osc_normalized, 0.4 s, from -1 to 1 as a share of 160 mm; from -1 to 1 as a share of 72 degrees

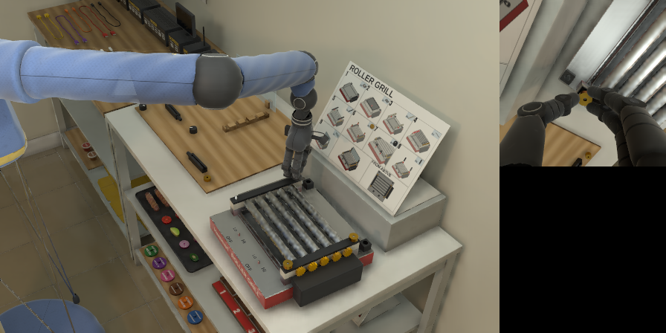R 828 -547 1019, -2 0 -100, -92 -39 2, 11, tips 0 -17 175, 15 17 177, -15 17 177. Base. Camera -150 -1535 2160, 48 61 -63, 78 -62 0

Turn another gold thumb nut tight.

[-0.003, -0.019, 0.000, 0.000, 0.006, -0.595, 1.00, 0.000, -0.020, 0.008, 0.000, 0.023, 0.012, 0.000, 0.013, 0.007, 0.000, 0.000, 0.000]
